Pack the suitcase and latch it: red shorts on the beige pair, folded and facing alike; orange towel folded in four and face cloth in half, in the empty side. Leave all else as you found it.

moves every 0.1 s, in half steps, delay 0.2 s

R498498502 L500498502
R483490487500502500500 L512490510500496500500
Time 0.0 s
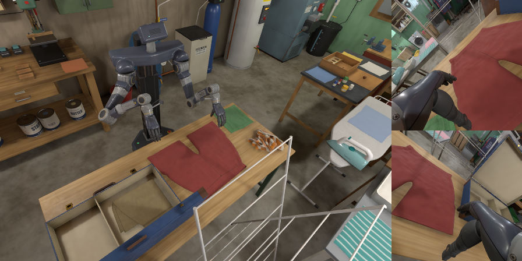C547 R456765482500600500548500412096t515488623i521606624m504606625r487607622l472604602e376754504 L562771525500600500452500588096t515512623i521394624m504394625r487393622l472396602e520779585

R461476462500506500500 L530476523500490500500
R448466446500508500500 L542466531500486500500
R443464441500508500500 L546462533500484500500
R443464441500506500500e468474501 L548462532500484500500
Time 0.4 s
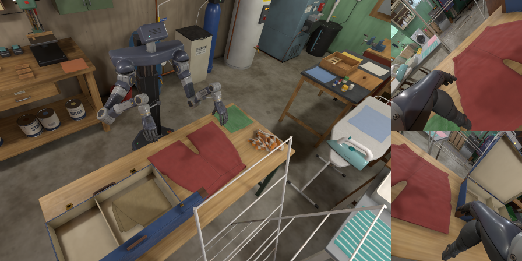C547 R451762476500600500546500411096t515488623i521606624m504606625r487607622l472604602e374753504 L566768528500600500448500585096t515512623i521394624m504394625r487393622l472396602e522778584

R444464443500506500500 L546464531500484500500
R444464443498508500500 L546464531500484500500
R444466445498508500500 L546464533500486500500
R444466445500508500500 L546464533500486498500
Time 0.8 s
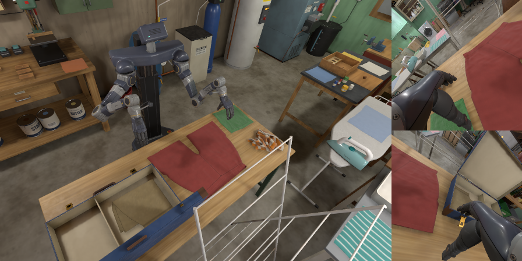C547 R439754463500600501541501409096t515488623i521606624m504606625r487607622l472604602e367748505 L577760534500600500438500578096t515512623i521394624m504394625r487393622l472396602e529773582

R445464442500508500500e483470497 L546464533500484498500
R445464442498508500500e483468497 L546464533500484500500
R444464443498508500500 L546464533500486500500
R444464443500508500500 L546462533500486500500
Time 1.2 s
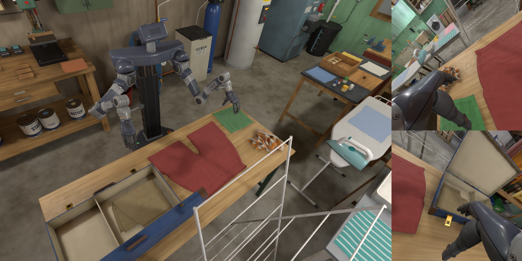C547 R426746450500600501536501407096t515488623i521606624m504606625r487607622l472604602e363743505 L587752541500600500429500570096t515512623i521394624m504394625r487393622l472396602e536767582

R444464445500508500500 L546462531500484500500
R446466444498508500500 L546464531500484498500
R444466445498508500500 L546464533500486498500
R444464443498508500500e497458492 L546464533500484500500
